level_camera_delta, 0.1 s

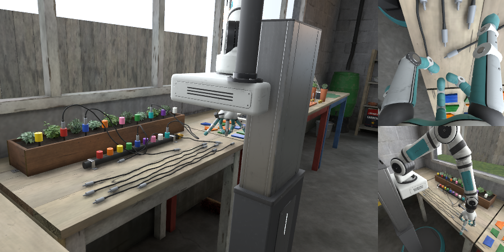R 213 404 1391, 0 100 0, 12 0 99, 21, tips 0 -19 133, 105 -34 136, 11 15 132, -11 15 133, -113 -37 129. Base. Camera 455, 1 25 97, 100 -5 0

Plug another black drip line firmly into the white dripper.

R498503500500501500501t500500500i504499496m500500500r500500499l500500500 B500500500
